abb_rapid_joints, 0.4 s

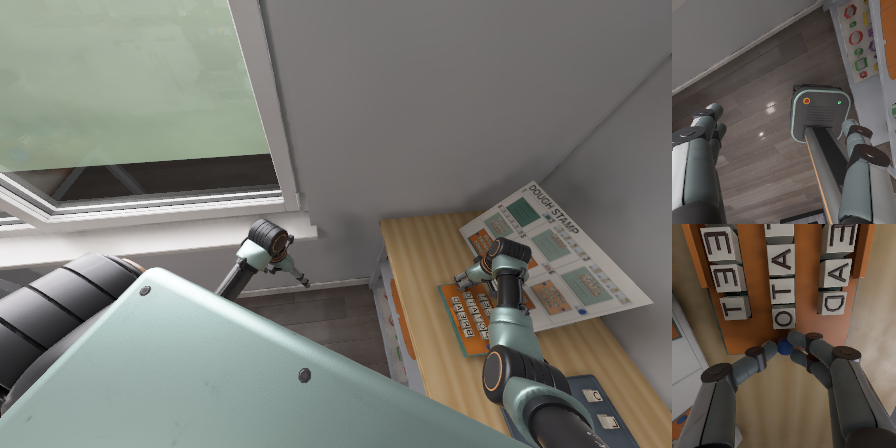R joints 27 5 58 5 -86 -122, 557 -277 44, 0 2 -100, -49 87 2, 12, tips 0 -16 145, 12 12 146, -12 14 146. L joints -17 17 122 17 -104 99, 322 291 114, 0 0 -100, 0 -100 0, 126, tips 0 75 145, 12 -74 147, -12 -74 147. Torso joints 853. Base. Camera 120 29 804, 54 23 -81, 39 -92 0
T_ROB_R: MoveAbsJ [27.3,4.9,58.4,5.4,-85.9,-122.1], vmax, fine, tool0;
T_ROB_R: g_MoveTo 12.3;
T_ROB_R: Set_thumb [0.0,-16.3,144.7];
T_ROB_R: Set_index [11.5,12.3,146.1];
T_ROB_R: Set_middle [-11.5,14.1,146.1];
T_ROB_L: MoveAbsJ [-16.8,17.3,122.2,17.2,-104.0,99.4], vmax, fine, tool0;
T_ROB_L: g_MoveTo 126.1;
T_ROB_L: Set_thumb [0.0,75.1,145.5];
T_ROB_L: Set_index [11.5,-74.1,146.5];
T_ROB_L: Set_middle [-11.5,-74.1,146.5];
Set_torso [852.5];
Set_base [0.0,0.0,0.0];

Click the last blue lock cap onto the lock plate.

T_ROB_R: g_MoveTo 19.9;
T_ROB_R: Set_thumb [0.0,-19.1,144.7];
T_ROB_R: Set_index [11.5,18.4,146.1];
T_ROB_R: Set_middle [-11.5,18.0,146.1];
Set_base [-0.1,0.0,0.0];
